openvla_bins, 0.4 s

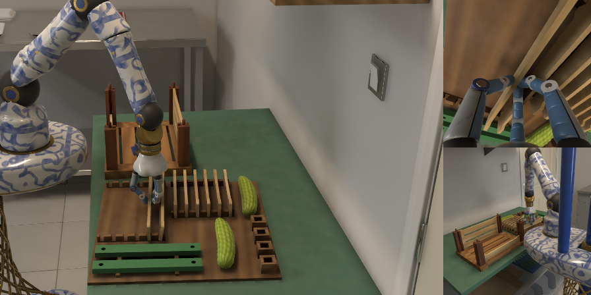R -194 144 1790, -2 90 43, 100 -1 7, 3, tips 0 -13 145, 6 5 142, -5 5 142. Base. Camera 956, 2 -90 -43

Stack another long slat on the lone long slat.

128 105 119 128 128 128 23 128 127 129 128 128 128 128 128 128 128 128 128
